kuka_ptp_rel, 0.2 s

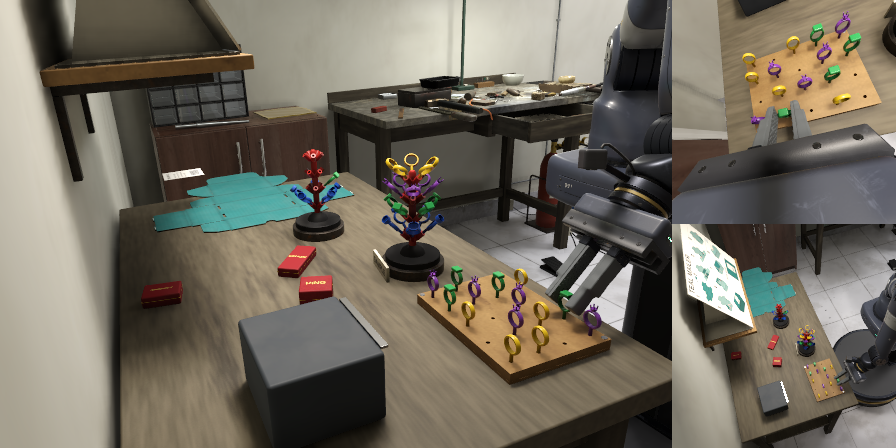R joints -42 50 114 -116 35 -21, 455 204 843, 69 -7 -72, -10 -100 0, 21. Torso joints 521. Base. Camera 918 552 1151, -41 -84 -36, -89 46 -6

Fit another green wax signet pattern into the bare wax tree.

PTP_REL {A1 0.05, A2 -2.76, A3 0.64, A4 2.73, A5 -0.89, A6 -3.37}
GRIP(20.2)
